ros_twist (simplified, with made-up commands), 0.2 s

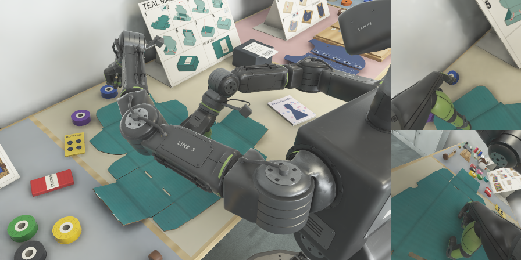R 379 151 -1, 0 0 -100, -12 99 0, 30, tips 16 16 107, 16 78 107, 6 43 75, -10 40 67, -22 39 60. L 701 204 58, -7 -1 -100, -99 -12 7, 96, tips 16 12 123, 23 -104 125, 6 -104 125, -10 -40 66, -21 -39 60. Base. Camera -172 540 669, 63 -44 -65, -56 -83 2

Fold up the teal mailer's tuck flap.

right_twist: {linear: {x: 0.000, y: 0.000, z: 0.000}, angular: {x: 0.00, y: 0.00, z: 0.00}}
right_gripper: {position: 0.032}
right_thumb: {thumb_x: 0.000, thumb_y: 0.000, thumb_z: 0.000}
right_index: {index_x: 0.000, index_y: -0.005, index_z: 0.000}
right_middle: {middle_x: 0.000, middle_y: 0.000, middle_z: 0.000}
right_ring: {ring_x: 0.000, ring_y: 0.000, ring_z: 0.000}
right_little: {little_x: 0.000, little_y: 0.000, little_z: 0.000}
left_twist: {linear: {x: 0.000, y: 0.000, z: 0.000}, angular: {x: 0.00, y: 0.00, z: 0.00}}
left_gripper: {position: 0.096}
left_thumb: {thumb_x: 0.000, thumb_y: -0.013, thumb_z: 0.002}
left_index: {index_x: -0.001, index_y: 0.018, index_z: 0.000}
left_middle: {middle_x: 0.000, middle_y: 0.021, middle_z: 0.000}
left_ring: {ring_x: 0.000, ring_y: 0.000, ring_z: 0.000}
left_little: {little_x: 0.000, little_y: 0.000, little_z: 0.000}
cmd_vel: {linear: {x: 0.000, y: 0.000}, angular: {z: 0.00}}
